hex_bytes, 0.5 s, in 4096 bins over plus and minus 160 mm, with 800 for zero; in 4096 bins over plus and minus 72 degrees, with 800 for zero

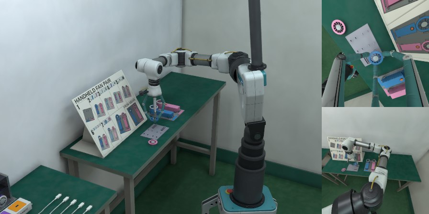R -37 1035 1963, 0 100 -1, -8 1 100, 42, tips 0 -27 199, 25 14 200, -23 14 199. Base. Camera 1097, 0 44 90, 100 0 0

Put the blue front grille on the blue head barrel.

7A2D9C7507F97FD794D88800800800800800800800800800800800800
